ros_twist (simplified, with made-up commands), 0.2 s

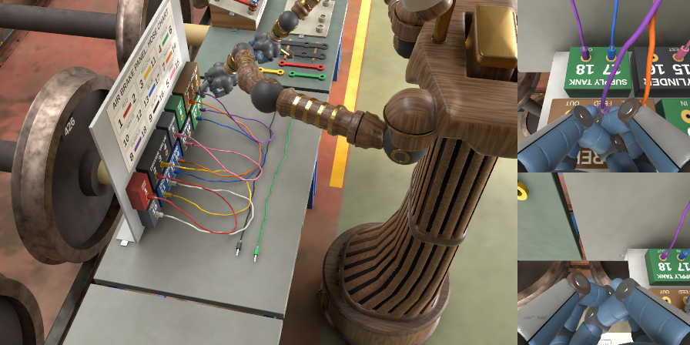R 721 -481 200, 57 0 -82, 58 71 40, 0, tips 0 28 134, -29 2 100, 0 27 179, -27 0 179. L 853 -249 201, 58 0 -82, -58 71 -41, 0, tips 0 -27 136, -29 -1 100, 0 -25 179, -25 0 178. Base. Camera 221 1337 1705, 17 -62 -77, -98 -22 -4

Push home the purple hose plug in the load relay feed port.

right_twist: {linear: {x: 0.000, y: 0.000, z: 0.000}, angular: {x: 0.00, y: 0.00, z: 0.00}}
right_gripper: {position: 0.000}
right_thumb: {thumb_x: 0.000, thumb_y: 0.000, thumb_z: 0.000}
right_index: {index_x: 0.000, index_y: 0.000, index_z: 0.000}
right_middle: {middle_x: 0.000, middle_y: 0.000, middle_z: 0.000}
right_ring: {ring_x: 0.000, ring_y: 0.000, ring_z: 0.000}
left_twist: {linear: {x: -0.008, y: -0.001, z: -0.005}, angular: {x: 0.00, y: 0.00, z: 0.00}}
left_gripper: {position: 0.000}
left_thumb: {thumb_x: 0.000, thumb_y: 0.000, thumb_z: 0.000}
left_index: {index_x: 0.000, index_y: 0.000, index_z: 0.000}
left_middle: {middle_x: 0.000, middle_y: 0.000, middle_z: 0.000}
left_ring: {ring_x: 0.000, ring_y: 0.000, ring_z: 0.000}
cmd_vel: {linear: {x: 0.000, y: 0.000}, angular: {z: 0.00}}
